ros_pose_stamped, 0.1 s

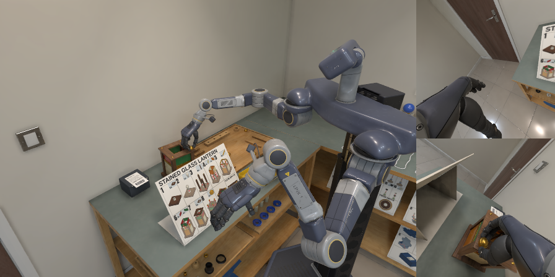R 531 -467 210, 0 0 -100, 94 33 0, 18, tips 15 31 124, 23 64 125, 6 64 124, -10 40 64, -21 39 57. L 535 209 362, 0 0 -100, -100 0 0, 96, tips 15 12 123, 21 -106 124, 4 -106 125, -13 -107 122, -28 -104 102. Base. Camera 733 759 963, -20 -84 -49, -96 26 -4
right_pose: {position: {x: 0.5309, y: -0.4672, z: 0.2101}, orientation: {x: -0.577, y: -0.817, z: -0.001, w: 0.001}}
right_gripper: {position: 0.0184}
right_thumb: {thumb_x: 0.0147, thumb_y: 0.0308, thumb_z: 0.1235}
right_index: {index_x: 0.0233, index_y: 0.0641, index_z: 0.1247}
right_middle: {middle_x: 0.0062, middle_y: 0.0644, middle_z: 0.1244}
right_ring: {ring_x: -0.0096, ring_y: 0.0404, ring_z: 0.0635}
right_little: {little_x: -0.0210, little_y: 0.0394, little_z: 0.0570}
left_pose: {position: {x: 0.5349, y: 0.2090, z: 0.3622}, orientation: {x: 0.707, y: -0.707, z: -0.001, w: 0.000}}
left_gripper: {position: 0.0960}
left_thumb: {thumb_x: 0.0150, thumb_y: 0.0120, thumb_z: 0.1231}
left_index: {index_x: 0.0211, index_y: -0.1057, index_z: 0.1242}
left_middle: {middle_x: 0.0040, middle_y: -0.1062, middle_z: 0.1253}
left_ring: {ring_x: -0.0125, ring_y: -0.1069, ring_z: 0.1216}
left_little: {little_x: -0.0281, little_y: -0.1044, little_z: 0.1022}
base: {forward: 0.0000, left: 0.0000, turn_left: 0.000}

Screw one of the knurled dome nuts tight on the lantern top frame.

right_pose: {position: {x: 0.5304, y: -0.4682, z: 0.2110}, orientation: {x: -0.688, y: -0.726, z: 0.003, w: 0.002}}
right_gripper: {position: 0.0034}
right_thumb: {thumb_x: 0.0158, thumb_y: 0.0404, thumb_z: 0.1218}
right_index: {index_x: 0.0226, index_y: 0.0602, index_z: 0.1235}
right_middle: {middle_x: 0.0062, middle_y: 0.0596, middle_z: 0.1237}
right_ring: {ring_x: -0.0096, ring_y: 0.0404, ring_z: 0.0605}
right_little: {little_x: -0.0201, little_y: 0.0393, little_z: 0.0552}
left_pose: {position: {x: 0.5348, y: 0.2092, z: 0.3622}, orientation: {x: 0.707, y: -0.707, z: -0.001, w: 0.000}}
base: {forward: 0.0001, left: -0.0001, turn_left: -0.001}
